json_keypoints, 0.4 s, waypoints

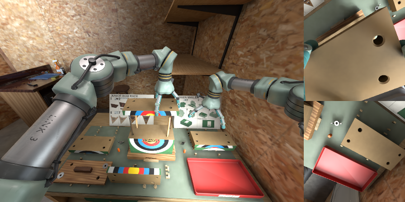R 607 -313 299, 0 -3 -100, 1 -100 3, 142, tips 0 -101 133, 88 51 134, -87 51 134. L 570 -42 403, 0 -1 -100, 0 -100 1, 136, tips 0 81 145, 66 -35 148, -64 -34 149. Base. Camera 118 1 714, 85 3 -53, 4 -100 0
{"right": {"points": [606.2, -310.2, 418.5, 606.1, -232.4, 296.4, 607.5, -394.4, 300.7], "thumb": [0.0, -101.0, 133.5], "index": [87.5, 50.5, 134.0], "middle": [-87.4, 50.9, 134.1]}, "left": {"points": [570.0, -40.9, 522.8, 569.8, -119.6, 403.4, 570.4, 36.2, 402.3], "thumb": [0.0, 80.6, 144.7], "index": [65.7, -35.3, 148.0], "middle": [-64.0, -34.1, 148.6]}, "base": [0.0, 0.0, 0.000]}

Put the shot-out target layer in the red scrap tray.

{"right": {"points": [589.6, -247.3, 489.9, 589.2, -167.2, 369.3, 589.0, -329.3, 370.6], "thumb": [0.0, -100.7, 133.5], "index": [87.6, 50.6, 133.9], "middle": [-87.4, 51.0, 134.0]}, "left": {"points": [570.3, 4.3, 530.5, 570.1, -65.9, 410.3, 570.5, 75.0, 410.6], "thumb": [0.0, 70.5, 147.6], "index": [17.7, -22.4, 149.0], "middle": [-16.5, -23.1, 148.6]}}
